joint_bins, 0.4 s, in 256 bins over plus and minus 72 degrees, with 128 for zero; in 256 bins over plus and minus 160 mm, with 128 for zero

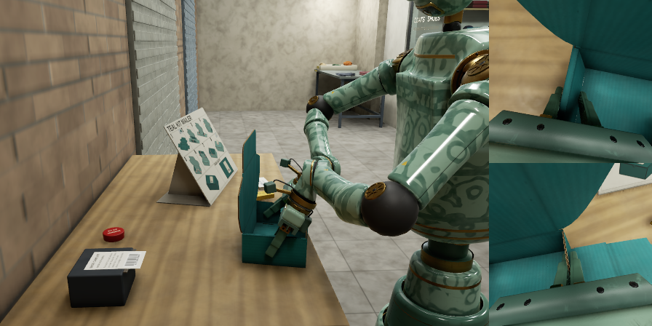R joints 69 30 -114 109 32 -94 141, 473 -126 39, 75 -5 -66, -7 -100 -1, 2. L joints 53 29 -82 106 52 -102 102, 463 105 41, 49 6 -87, -10 -99 -13, 31. Torso joints 349. Base. Camera 476 1043 525, 6 -96 -27, -100 -6 0

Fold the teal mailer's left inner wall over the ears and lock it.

128 128 128 128 128 128 128 0 128 135 129 132 126 144 124 39 129 128 128 128
